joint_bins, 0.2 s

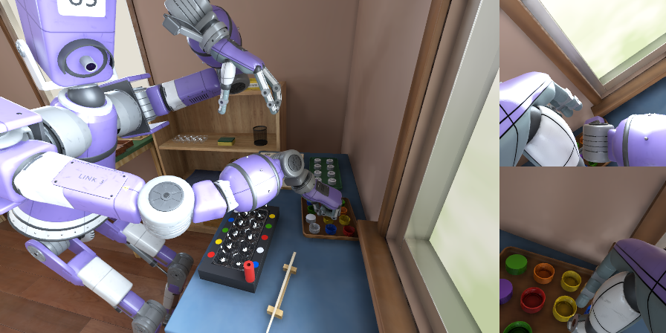R joints 99 -4 -71 53 32 -61 70, 670 131 48, 2 26 -97, 100 -8 0, 4, tips 15 33 125, 16 60 125, 6 43 74, -10 40 66. L joints 132 26 -58 111 72 -115 74, 483 46 380, 0 0 -100, -100 0 0, 96, tips 15 12 123, 21 -106 124, 4 -106 125, -13 -107 122. Torso joints 338. Base. Camera 620 -419 492, -26 85 -46, 96 25 -8

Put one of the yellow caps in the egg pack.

129 121 124 116 129 134 129 0 129 132 127 129 125 127 128 128 128 128 128 127 128 128 128 128 128 128 128 255 128 128 128 128 128 128 128 128 128 128 128 128 128 128 128 128
